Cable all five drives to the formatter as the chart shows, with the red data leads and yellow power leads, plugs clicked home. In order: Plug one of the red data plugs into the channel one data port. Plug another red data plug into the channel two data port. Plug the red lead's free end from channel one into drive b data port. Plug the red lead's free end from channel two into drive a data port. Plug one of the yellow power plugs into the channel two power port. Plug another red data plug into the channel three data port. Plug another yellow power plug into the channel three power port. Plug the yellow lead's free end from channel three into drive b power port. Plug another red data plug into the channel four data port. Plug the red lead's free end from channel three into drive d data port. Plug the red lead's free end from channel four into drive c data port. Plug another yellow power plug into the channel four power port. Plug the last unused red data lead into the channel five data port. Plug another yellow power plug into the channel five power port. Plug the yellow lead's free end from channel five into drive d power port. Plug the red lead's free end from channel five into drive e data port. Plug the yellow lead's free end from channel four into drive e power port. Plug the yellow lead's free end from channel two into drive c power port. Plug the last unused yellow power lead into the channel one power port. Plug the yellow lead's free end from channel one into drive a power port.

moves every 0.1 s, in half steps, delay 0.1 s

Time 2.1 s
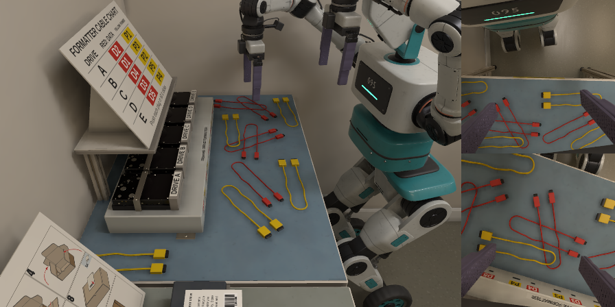C536 R514632519500600500517500401128e558576578 L569604487500600500517500401128e610554426

hold
B500500503
B500500510
B500500520
B500500530
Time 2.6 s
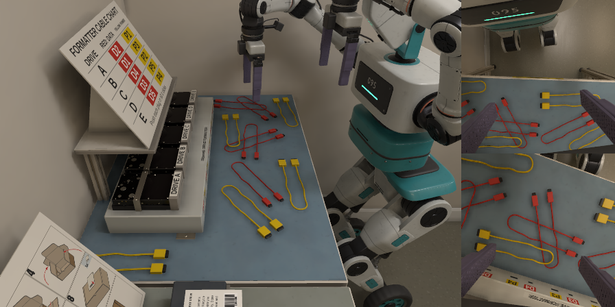C536 R513632516500600500518500402128e558576577 L570604485500600500519500402128e611554426

R499500497 B500500539
L501500498 B500500547
R501500498 B500500555
B500500562
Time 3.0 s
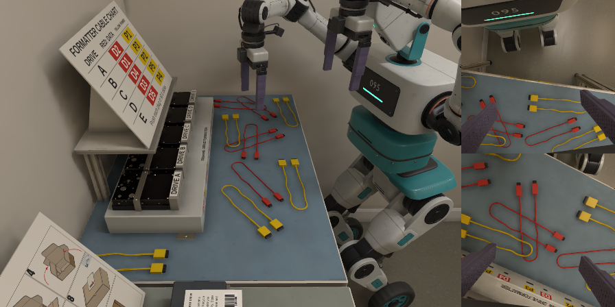C536 R513632499500600500531500405128e550576566 L573604476500600500531500405128e620554422

R501500498 B500500568
B500500573
B500500577
B500500579
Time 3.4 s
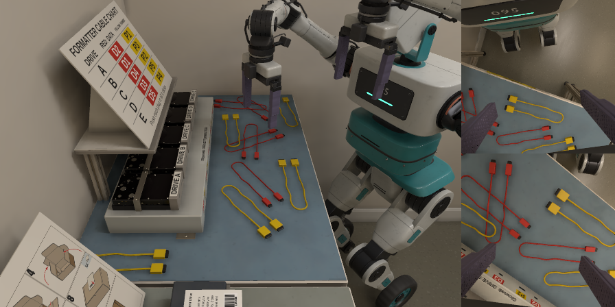C536 R517632476500600500548500412128e540576546 L580604464500600500548500412128e638554420

B500500580
B500500580
B500500578
B500500575
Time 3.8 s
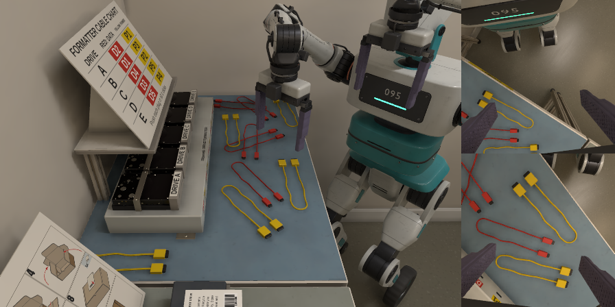C536 R531632443500600500570500428128e534576520 L595604449500600500570500428128e660554421

B500500572
B500500567
B500500561
B500500554
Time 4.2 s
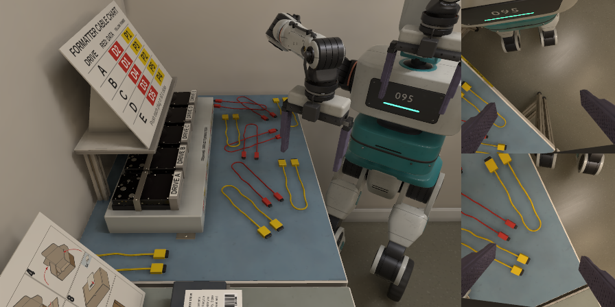C536 R547632421500600501583500445128e534576496 L608604440500600500583500445128e679554427

B500500546
B500500537
R499500502 B500500527
B500500518
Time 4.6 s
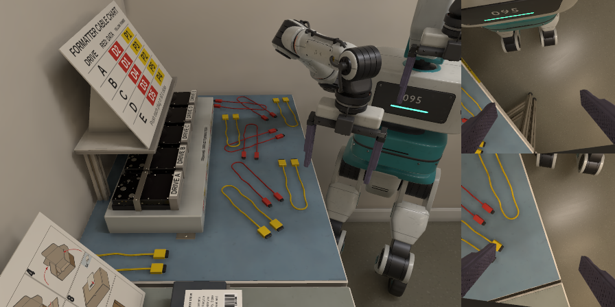C536 R559632410500600500589500455128e537576481 L617604436500600500590500455128e690554433

R497500501 L497500501 B500500508
B505500502
B514500499
B527500500
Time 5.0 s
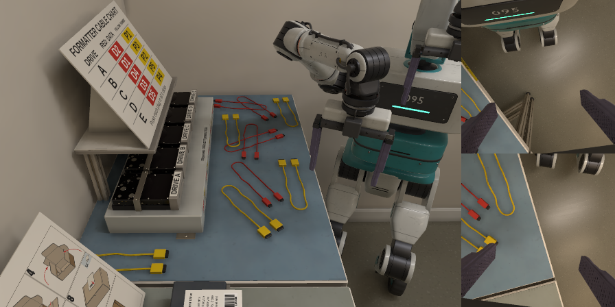C536 R561631407500600500591500458128e538576477 L619603435500600500591500458128e692554434

B538500500
B548500500
B555500500
B561500500
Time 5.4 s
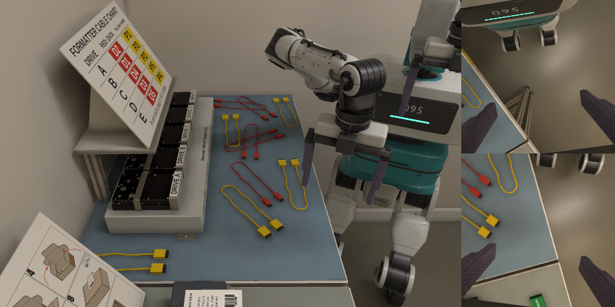C536 R554632391500600500591500458128e531576463 L611604419500600500591500458128e685554420

B564500500
R500500500 B564500500
B562500500
B558500500
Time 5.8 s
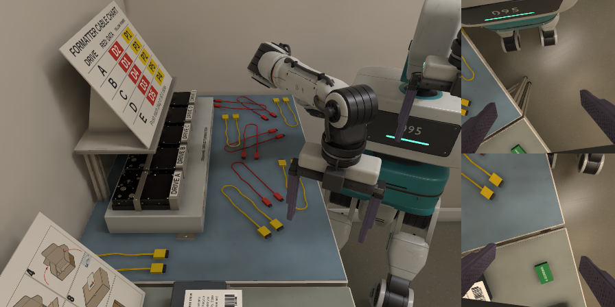C536 R542632365500600500591500458128e520576438 L599604393500600500591500458128e674554395

B552500500
B543500500
B533500499
B521500499
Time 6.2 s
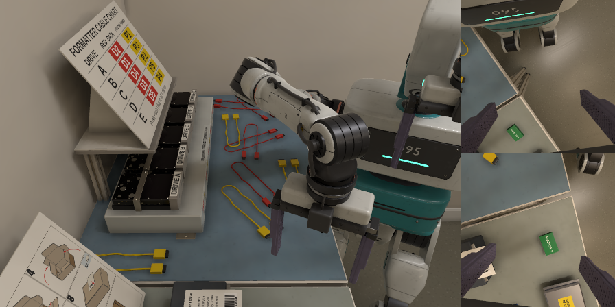C536 R533632345500600500591500458128e510576417 L590604373500600500591500458128e664554374

B509500500
B502500498
B499500492
B500500484
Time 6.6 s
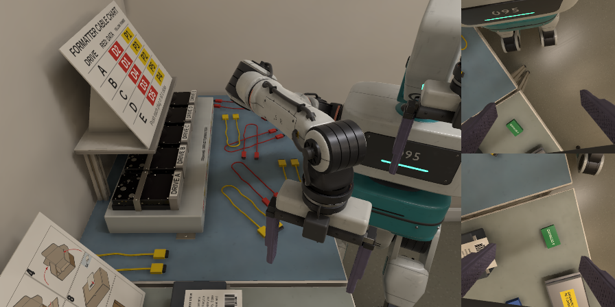C536 R531632342500600500591500458128e507576412 L588604370500600500591500458128e661554369

B500500476
R497500501 B501500469
B501500463
B500500456
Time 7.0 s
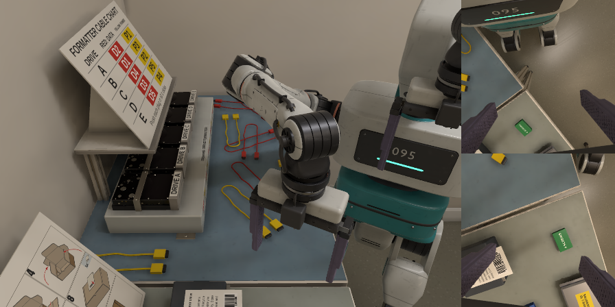C536 R523632350500600500587500450128e506576420 L583604372500600500587500451128e656554366

B500500450
R499500502 L499500502 B500500444
B500500439
B500500434
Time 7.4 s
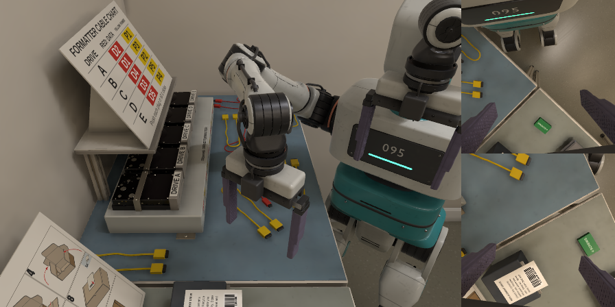C536 R509632365500600500578500437128e503576436 L572604378500600500578500438128e644554360

B500500430
B500500426
B500500423
B500500421
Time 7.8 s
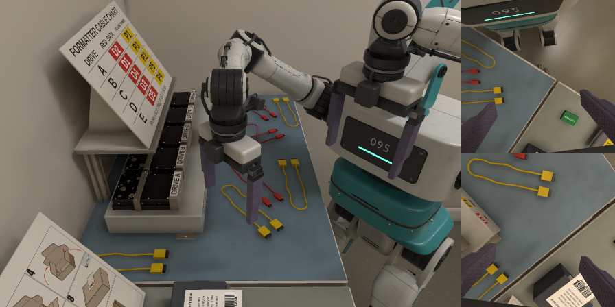C536 R495632389500600500562500422128e504576459 L559604388500600500563500422128e626554355

B500500419
B500500417
R501500503 B500500416
B500500417
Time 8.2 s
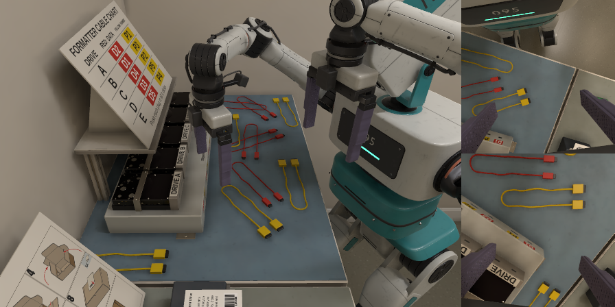C536 R485632420500600500541500409128e512576485 L547604403500600500541500409128e604554355

B500500418
B500500419
B500500420
B500500423
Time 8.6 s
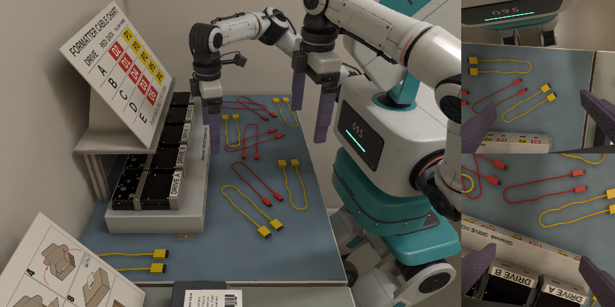C536 R483632449500600500520500402128e526576510 L540604419500600500521500402128e583554359

B500500427
B500500431
B500500435
R498500499 B500500439
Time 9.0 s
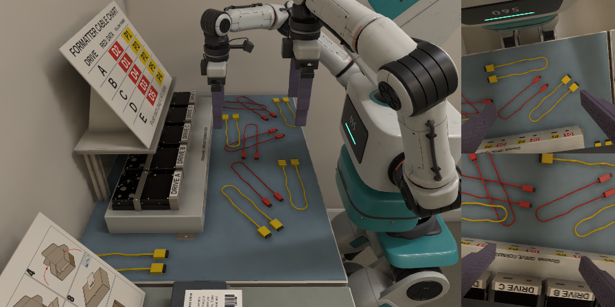C536 R489632481500600500495500400128e543576527 L536604437500600500496500400128e565554368

B500500444
B500500451
R501500498 B500500457
B500500464
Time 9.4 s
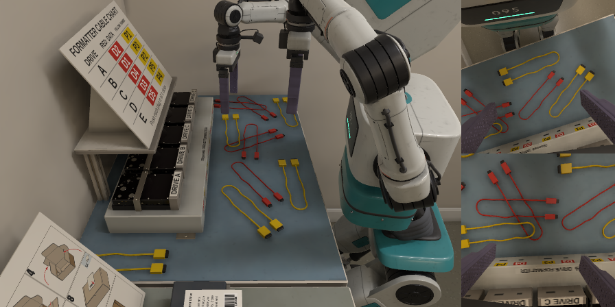C536 R495632498500600500481500402128e558577538 L536604449500600500481500402128e553554378

B500500470
R498498499 B500500477
B500500484
R499500497 L499500497 B500500492
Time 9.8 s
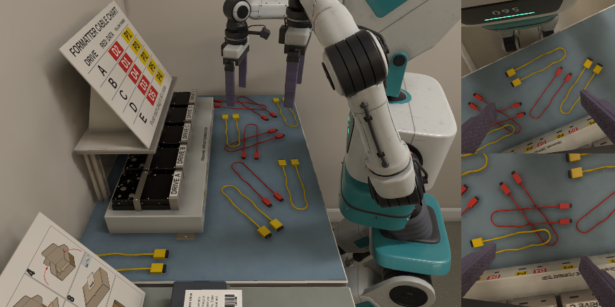C536 R502632510500600500471500404128e567576542 L537604456500600500471500404128e547554383

hold
hold
hold
hold
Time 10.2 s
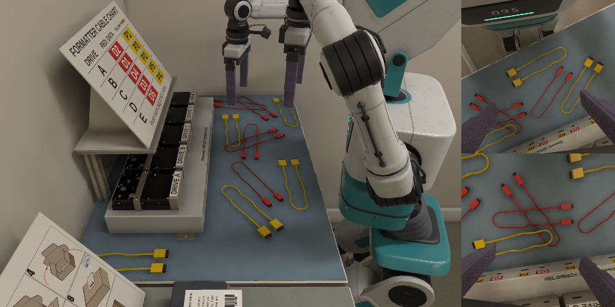C536 R502632510500600500470500405128e569576543 L537604457500600500470500404128e546554384

R515500514501498503462 L514498523512492491462
R533498527501494505500 L529494545528484482500
R552496546502490508500 L536486557533480476500
R569496560503488511500 L539478559533478473500e492508479
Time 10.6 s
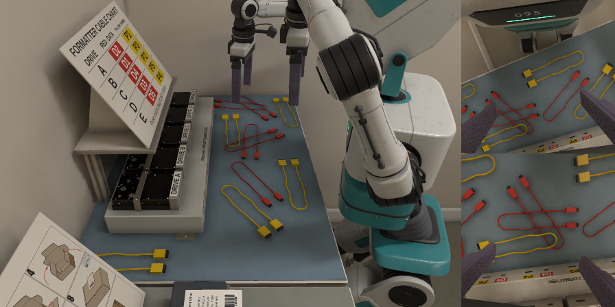C536 R505632513498600501472500404128e573576547 L540603461506599510476511403128e544555382

R579496569503486514500 L540468562535474470500e493508477
R585496575503486514500 L539458563537472466500e490510475
R587496576502486513500 L534448563537470462500e486514473
R587498576502486513500 L530438563536468456500e486514473
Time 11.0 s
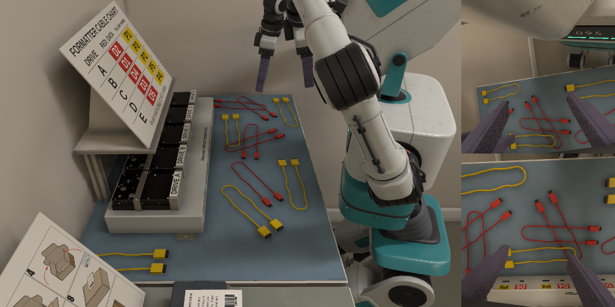C536 R524631529486599502483500401090e594579564 L550595476525588541505541409090e542556378

R585498573503486511500 L525424559536468452500e487514471
R575496565503486511500 L517412553536466449500
R558498551502490508500 L505404545536464445500
R541498537501494503500 L492396540534464441500
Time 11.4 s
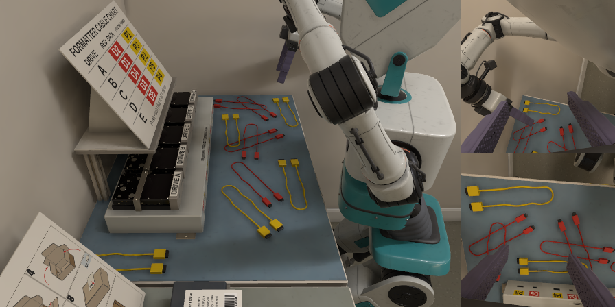C536 R541630544475597501494500400090e617592576 L554578489538561569544554428090e540559372

R521498520500496500500 L479388531534464436500e493516470
L465386523533464434500
L449386511531464430500
L432388501531464425500
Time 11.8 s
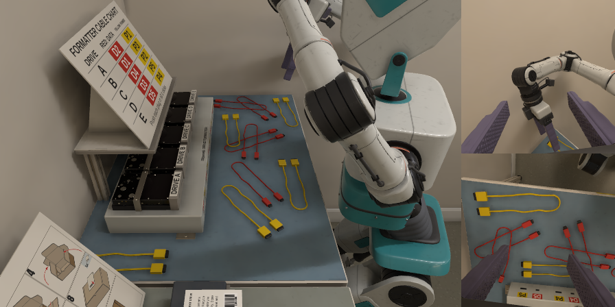C536 R545630547474596500496499400090e623598578 L549554495536522590583536458090e538563365

L417396490531466423500
L403404478529466422500
L390418466530468420500
L380434455531468418500
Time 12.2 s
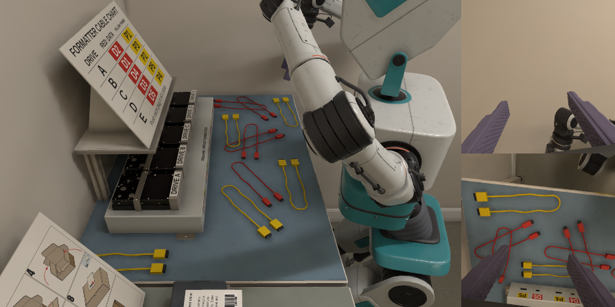C536 R545630547474597501496500400090e623598578 L530531492513486598598486485090e536567358

L370456444530470415500
L368474436530470415500
L366498428529470414500
L367516422529472414500e510514471
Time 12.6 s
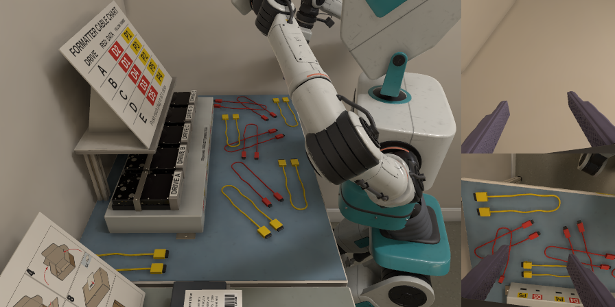C536 R545630547474597501496500400090e623598578 L505523482481469593577437495090e537571351

L375540417530472415500e506520471
L382564414528472416500e508518472
L397580412527470418500e511514474
L411596411527470418500e510514476
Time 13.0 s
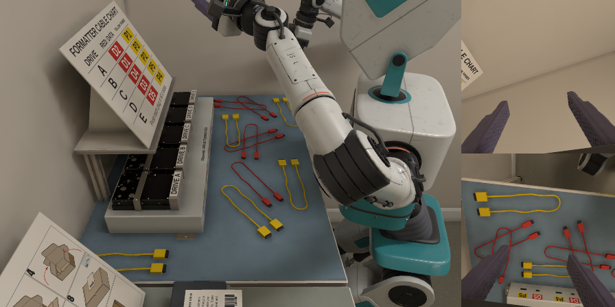C536 R545630547474597501496499400090e623598578 L477531464443475579525404488090e539575345

L428610411526470420500e510516476
L443622414525470421500e502524478
L464630417521468424500e496530479
L482636419517468426500e501526479
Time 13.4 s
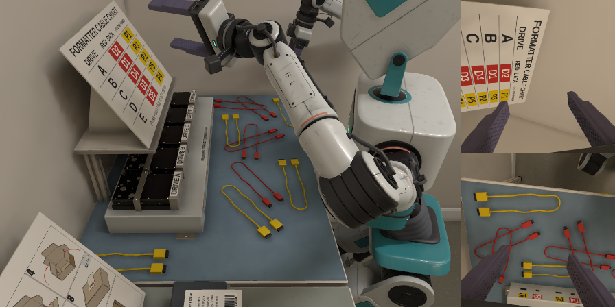C536 R545630547474597501496499400090e623598578 L460559442420509559465413465090e540580339

L501634421515468429500e508518479
L518630424514468431500e510516480
L532626428510470434500e510516483
L543620433506470436500e509516485
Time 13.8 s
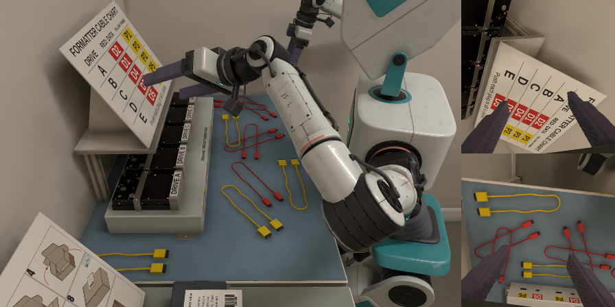C536 R545630547474597501496500400090e623598578 L461588425422546543437446444090e542585334

L556610436504470439500e504518486
L565602436502472443500e499526486
L571592440498474445500
L575580443496476449500
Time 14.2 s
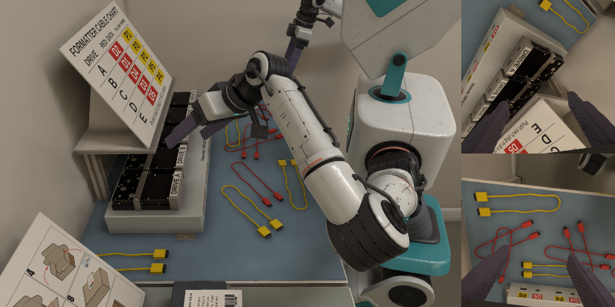C536 R545630547474597501496500400090e623598578 L472609413439572532433474430090e543591330

L577568446494478452500
L578560449492480455500
L574550451492480460500
L565538458490484466500e510504492
